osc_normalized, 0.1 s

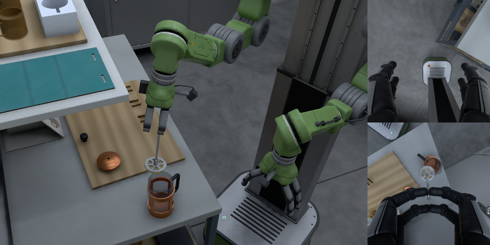R 582 -158 1142, 19 -3 -98, 78 62 13, 0, tips 18 -8 131, 18 8 131, -18 6 129, -18 -5 129. L 435 145 986, 1 -2 -100, -2 -100 2, 126, tips 18 74 147, 18 -74 147, -18 -74 147, -18 74 147. Base. Camera 1134 373 1901, -57 -44 -69, -65 76 4

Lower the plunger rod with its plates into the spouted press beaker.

[0.028, 0.111, -0.004, -0.010, -0.002, 0.106, 1.00, 0.000, 0.000, 0.000, 0.000, 0.000, 0.000, 0.000, 0.000, 0.000, 0.000, 0.000, 0.000, 0.000, 0.000, 0.000, 0.000, 0.000, 0.000, -1.00, 0.000, 0.000, 0.000, 0.000, 0.000, 0.000, 0.000, 0.000, 0.000, 0.000, 0.000, 0.000, 0.000, 0.000, 0.000]
